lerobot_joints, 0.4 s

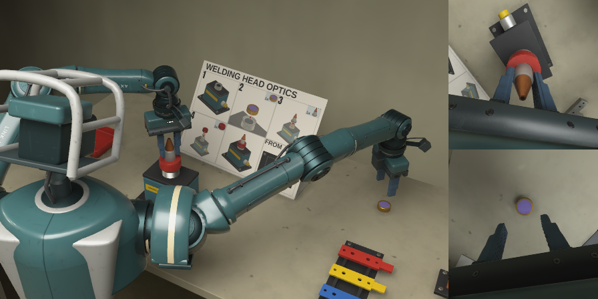R joints -54 124 -5 30 -25 74 -155, 414 -736 93, 9 -11 -99, -96 -29 -5, 54. L joints 127 -14 -106 68 -48 83 98, 390 -148 185, 0 -1 -100, -41 91 -1, 29. Torso joints 313. Base. Camera -704 -343 999, 81 4 -59, 6 -100 2
{"right_j1.pos": -54.4, "right_j2.pos": 124.4, "right_j3.pos": -4.7, "right_j4.pos": 30.0, "right_j5.pos": -25.0, "right_j6.pos": 74.2, "right_j7.pos": -154.8, "right_grip.pos": 49, "left_j1.pos": 126.8, "left_j2.pos": -13.6, "left_j3.pos": -105.8, "left_j4.pos": 67.7, "left_j5.pos": -47.6, "left_j6.pos": 83.5, "left_j7.pos": 97.8, "left_grip.pos": 26, "t1.pos": 312.7, "forward.pos": 0.0, "left.pos": 0.0, "turn_left.pos": 0.0}

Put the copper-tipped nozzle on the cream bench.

{"right_j1.pos": -47.0, "right_j2.pos": 122.8, "right_j3.pos": -6.7, "right_j4.pos": 38.6, "right_j5.pos": -31.7, "right_j6.pos": 63.6, "right_j7.pos": -169.0, "right_grip.pos": 49, "left_j1.pos": 127.1, "left_j2.pos": -13.6, "left_j3.pos": -105.5, "left_j4.pos": 67.3, "left_j5.pos": -47.4, "left_j6.pos": 83.9, "left_j7.pos": 97.7, "left_grip.pos": 0, "t1.pos": 312.7, "forward.pos": -0.1, "left.pos": 0.0, "turn_left.pos": 0.0}
